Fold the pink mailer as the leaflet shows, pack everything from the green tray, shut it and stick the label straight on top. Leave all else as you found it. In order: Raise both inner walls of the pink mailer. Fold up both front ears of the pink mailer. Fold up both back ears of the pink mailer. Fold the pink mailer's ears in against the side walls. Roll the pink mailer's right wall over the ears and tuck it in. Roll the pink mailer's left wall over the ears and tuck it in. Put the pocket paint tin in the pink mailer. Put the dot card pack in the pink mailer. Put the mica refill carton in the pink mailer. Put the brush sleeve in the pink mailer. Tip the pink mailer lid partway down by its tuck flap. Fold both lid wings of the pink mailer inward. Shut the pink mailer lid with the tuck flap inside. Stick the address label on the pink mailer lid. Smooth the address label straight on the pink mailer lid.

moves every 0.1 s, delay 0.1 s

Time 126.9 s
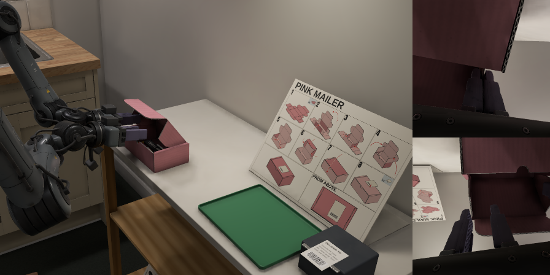C528 R454652543573527563432517571029e420633427 L447661586579518559440503580006e354585573

R492485503485490499500
R494488503485490500504
R496488504485490500500
R497489505484490500505
R497488506484490500500
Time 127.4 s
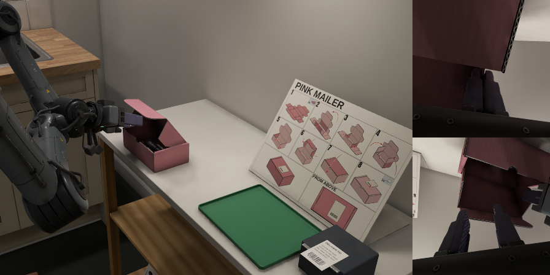C528 R450645544561544566421537548043e429629425 L447661586579518559440503580006e354585573

R497487505485490500505
R498488505485490501500
R499489506484490501504
R499489506484490500500
R499490506485489500505
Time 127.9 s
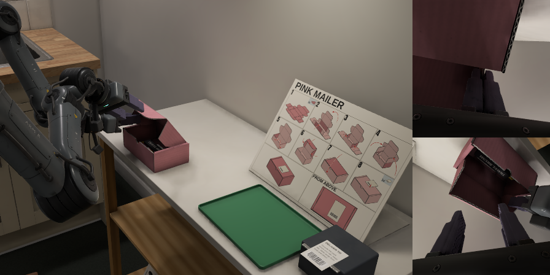C528 R448638547549563560414548519052e433627430 L447661586579518559440503580006e354585573

R501492506485490500500
R502493507484490500500
R504492510484490500500
R506494512485490501500
R509496514485490501500
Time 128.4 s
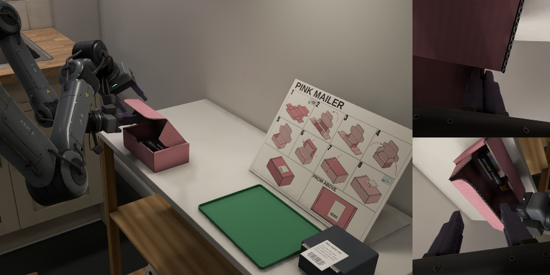C528 R450633552539579548414550487057e425627442 L447661586579518559440503580006e354585573

R510499515484490500500
R512500517484490499500
R514501517485490500500
R514501516485490500500
R513501515486491500500
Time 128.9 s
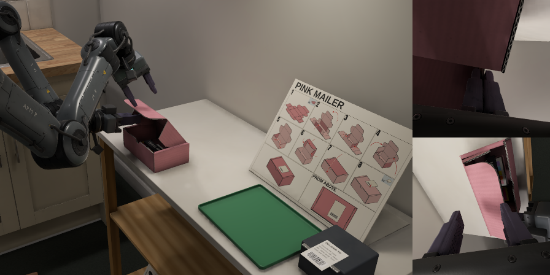C528 R456633561532590529420542457057e422620461 L447661586579518559440503580006e354585573

R508500509491495500500
R502500503497498500500
hold
hold
R497515496 L500500499500500500514
